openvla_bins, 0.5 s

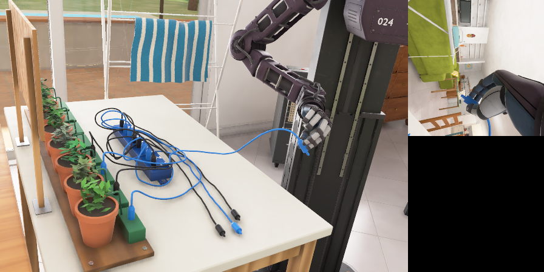R 226 17 879, -61 68 -41, 45 -12 -88, 10, tips 13 29 104, 19 51 105, 5 51 105, -8 36 47, -18 35 43. Base. Camera 536, 9 -91 -40

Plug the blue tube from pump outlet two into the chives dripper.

113 126 113 133 62 159 0 128 130 127 128 127 128 128 128 127 128 128 130 128 128 129 128 128 128
